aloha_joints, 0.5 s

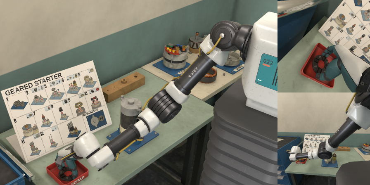R joints 22 24 49 -15 -74 95, 413 -565 21, 0 0 -100, -17 -99 0, 65, tips 14 6 124, 24 85 126, 6 87 126, -10 43 56, -22 42 51. Torso joints 449. Base. Camera 1161 225 1107, -70 -45 -56, -57 82 5
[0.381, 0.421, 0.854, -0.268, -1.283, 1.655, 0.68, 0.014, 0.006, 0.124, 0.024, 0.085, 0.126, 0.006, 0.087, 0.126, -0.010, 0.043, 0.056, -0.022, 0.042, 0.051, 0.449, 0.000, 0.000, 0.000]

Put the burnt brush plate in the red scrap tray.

[0.372, 0.426, 0.882, -0.259, -1.302, 1.648, 0.75, 0.014, 0.004, 0.124, 0.024, 0.090, 0.126, 0.006, 0.090, 0.126, -0.010, 0.041, 0.060, -0.021, 0.040, 0.055, 0.449, 0.000, 0.000, 0.000]
